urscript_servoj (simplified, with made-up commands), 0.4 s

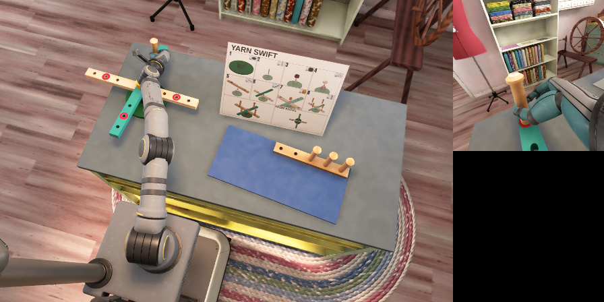R joints -8 72 33 44 94 -24 -48, 751 258 117, 46 65 -60, 76 -64 -10, 7, tips 21 26 104, 15 52 105, 5 38 53. Torso joints 491. Base. Camera 44 -230 1184, 34 10 -94, 27 -96 0
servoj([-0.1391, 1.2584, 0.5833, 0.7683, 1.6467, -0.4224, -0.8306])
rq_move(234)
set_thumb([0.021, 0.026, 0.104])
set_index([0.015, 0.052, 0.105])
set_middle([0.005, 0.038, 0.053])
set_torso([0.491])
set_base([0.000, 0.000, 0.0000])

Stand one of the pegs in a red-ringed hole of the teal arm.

servoj([-0.2052, 1.1336, 0.3663, 0.9656, 1.1630, -0.3712, -0.1867])
set_thumb([0.022, 0.025, 0.104])
set_index([0.015, 0.053, 0.105])
set_base([0.000, 0.000, -0.0004])
